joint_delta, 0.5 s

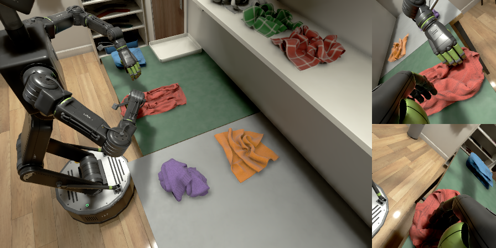R joints 50 46 -78 110 83 -53 -41, 347 -83 826, -1 0 -100, -8 100 0, 34, tips 15 22 124, 21 71 125, 4 71 125, -12 72 121, -28 73 109. L joints 71 52 -84 114 85 -51 -22, 416 104 933, 7 2 -100, -18 98 0, 56, tips 15 -11 124, 21 -82 126, 4 -82 126, -13 -83 121, -28 -84 110. Torso joints 457. Base. Camera 224 -1034 1803, 28 59 -76, 91 -42 0

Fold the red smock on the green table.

R500500500500500500500486t500507500i500492500m500490500r500492500l500490500 Lt500500500i500500500m500500500r500500500l500500500 B500500500
